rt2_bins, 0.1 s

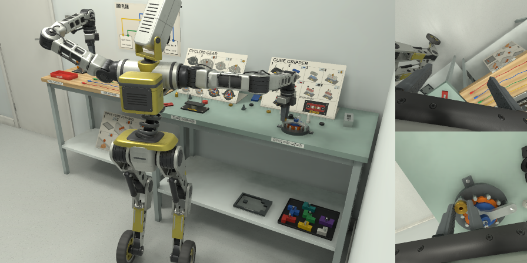R 228 -631 69, 0 0 -100, 90 -44 0, 24. L 285 426 317, 0 0 -100, 91 41 0, 110. Base. Camera -1472 -601 778, 88 22 -43, 24 -97 0

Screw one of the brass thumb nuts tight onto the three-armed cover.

0 128 128 128 128 128 85 255 128 128 128 128 128 128 0 128 128 128
